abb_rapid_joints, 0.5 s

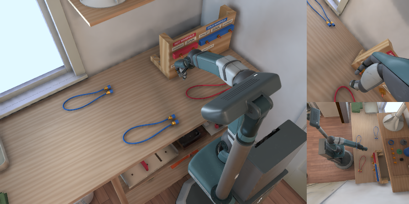R joints 10 -1 121 27 -9, 510 -66 200, -7 -9 -99, 100 -4 -6, 10, tips 15 29 124, 15 64 125, 6 44 74. Torso joints 537. Base. Camera -252 579 1273, 53 -31 -79, -57 -82 -5
MoveAbsJ [9.6,-1.3,121.2,26.5,-9.4], vmax, fine, tool0;
g_MoveTo 9.9;
Set_thumb [15.0,29.1,124.3];
Set_index [15.4,64.2,125.5];
Set_middle [6.3,43.7,74.0];
Set_torso [536.6];
Set_base [0.0,0.0,0.0];

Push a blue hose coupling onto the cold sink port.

MoveAbsJ [18.5,10.3,129.9,-0.7,-2.7], vmax, fine, tool0;
g_MoveTo 10.0;
Set_thumb [14.9,29.2,124.7];
Set_index [15.3,64.7,125.6];
Set_middle [6.3,43.6,73.4];
